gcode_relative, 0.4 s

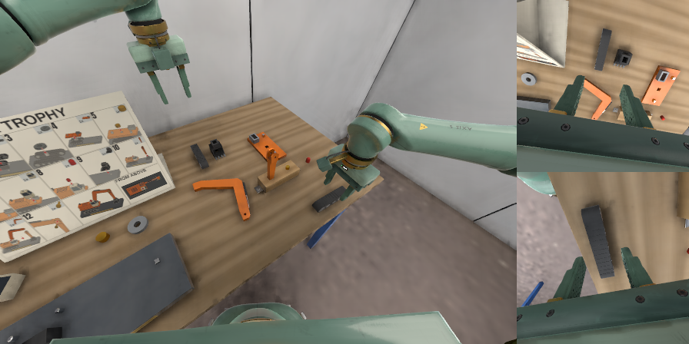R 431 -241 66, 0 0 -100, 89 46 0, 52. L 634 192 249, 0 -1 -100, 48 -88 1, 52. Base. Camera 170 -5 479, 63 -3 -78, -5 -100 0

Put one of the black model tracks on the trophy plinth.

T1 G91 G1 X-1.5 Y0.1 Z-13.5
